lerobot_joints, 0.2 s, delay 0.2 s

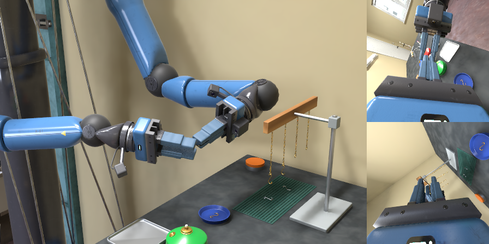R joints -25 -17 113 -15 -13 -52, 514 -32 176, 93 36 -12, -24 33 -91, 20. L joints -1 22 76 76 -105 23, 518 2 186, -23 -94 -27, -25 32 -91, 1. Torso joints 660. Camera 1055 -815 578, -55 77 -34, 82 58 -2
{"right_j1.pos": -24.6, "right_j2.pos": -17.0, "right_j3.pos": 113.1, "right_j4.pos": -15.0, "right_j5.pos": -13.4, "right_j6.pos": -51.6, "right_grip.pos": 21, "left_j1.pos": -0.6, "left_j2.pos": 21.8, "left_j3.pos": 76.0, "left_j4.pos": 75.7, "left_j5.pos": -104.7, "left_j6.pos": 22.6, "left_grip.pos": 2, "t1.pos": 660.0}

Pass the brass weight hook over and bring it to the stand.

{"right_j1.pos": -24.8, "right_j2.pos": -16.0, "right_j3.pos": 112.3, "right_j4.pos": -15.4, "right_j5.pos": -13.8, "right_j6.pos": -51.3, "right_grip.pos": 21, "left_j1.pos": -0.6, "left_j2.pos": 21.8, "left_j3.pos": 75.9, "left_j4.pos": 75.7, "left_j5.pos": -104.7, "left_j6.pos": 22.5, "left_grip.pos": 5, "t1.pos": 660.0}
